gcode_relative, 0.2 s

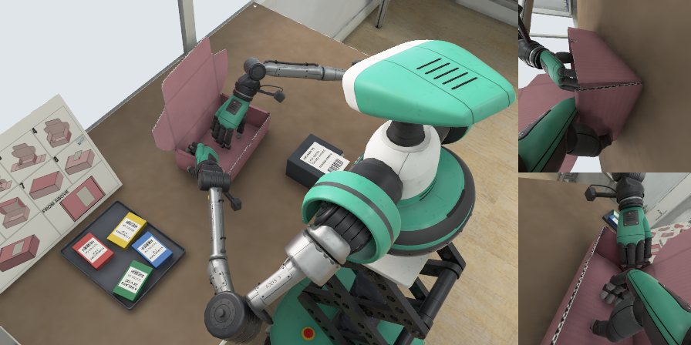R 510 8 20, 3 5 -100, -2 100 5, 35, tips 16 20 125, 21 71 125, 4 71 126, -13 71 122, -28 74 110. L 531 167 33, 72 17 -68, -22 98 2, 7, tips 17 -44 123, 21 -66 124, 4 -67 124, -12 -68 121, -27 -72 109. Base. Camera -107 746 1164, 34 -49 -80, -80 -60 3

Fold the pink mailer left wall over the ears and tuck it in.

T1 G91 G1 X0.0 Y0.0 Z0.0 A0.0 B0.0 C0.0 S34.3
T1 M100 (thumb) -0.3 1.4 -1.1
T2 G91 G1 X-0.9 Y-0.7 Z-3.5 A0.2 B-2.1 C-1.4 S0.5
T2 M100 (thumb) 1.4 -7.1 -4.6
T2 M100 (index) 0.0 2.0 -0.7
T2 M100 (middle) 0.0 2.5 -0.9
T2 M100 (ring) 0.0 1.6 -1.0
M100 (base) 0.3 -0.1 -0.1
